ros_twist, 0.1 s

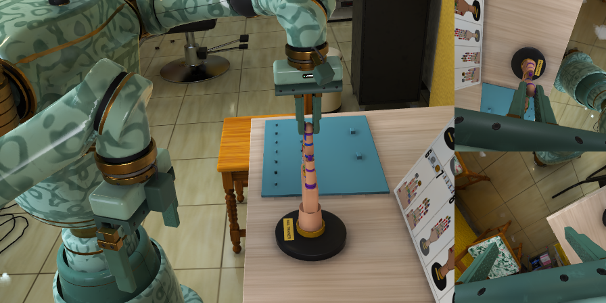R 440 -363 1044, 0 0 -100, 0 100 0, 110. L 563 -1 1036, 0 -1 -100, -96 -30 0, 15. Base. Camera 741 -744 1463, -36 77 -52, 93 36 -11

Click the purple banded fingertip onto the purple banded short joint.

right_twist: {linear: {x: 0.000, y: 0.000, z: 0.000}, angular: {x: 0.00, y: 0.00, z: 0.00}}
right_gripper: {position: 0.110}
left_twist: {linear: {x: 0.003, y: -0.022, z: -0.085}, angular: {x: 0.00, y: 0.00, z: 0.00}}
left_gripper: {position: 0.000}
cmd_vel: {linear: {x: 0.000, y: 0.000}, angular: {z: 0.00}}
